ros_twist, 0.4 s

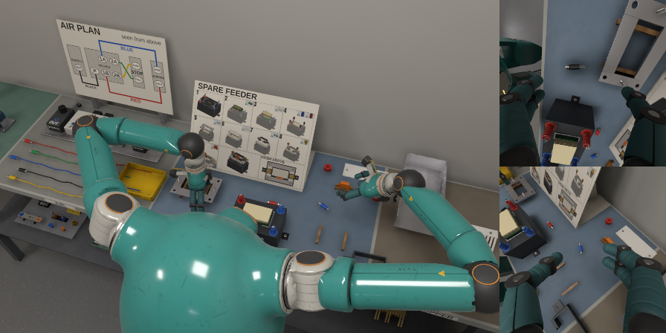R 409 -268 1043, 38 56 -74, 83 -56 0, 60, tips 0 -39 145, 12 38 146, -12 38 146. L 296 156 952, -2 -3 -100, 98 21 -3, 117, tips 0 68 145, 12 -66 147, -12 -66 147. Base. Camera -389 -274 2054, 59 23 -77, 33 -94 -3

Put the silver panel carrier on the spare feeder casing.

right_twist: {linear: {x: 0.000, y: 0.000, z: 0.000}, angular: {x: 0.00, y: 0.00, z: 0.00}}
right_gripper: {position: 0.060}
right_thumb: {thumb_x: 0.000, thumb_y: 0.000, thumb_z: 0.000}
right_index: {index_x: 0.000, index_y: 0.000, index_z: 0.000}
right_middle: {middle_x: 0.000, middle_y: 0.000, middle_z: 0.000}
left_twist: {linear: {x: 0.151, y: 0.123, z: -0.044}, angular: {x: 0.06, y: -0.02, z: -0.37}}
left_gripper: {position: 0.117}
left_thumb: {thumb_x: 0.000, thumb_y: 0.000, thumb_z: 0.000}
left_index: {index_x: 0.000, index_y: 0.000, index_z: 0.000}
left_middle: {middle_x: 0.000, middle_y: 0.000, middle_z: 0.000}
cmd_vel: {linear: {x: 0.000, y: 0.000}, angular: {z: 0.000}}
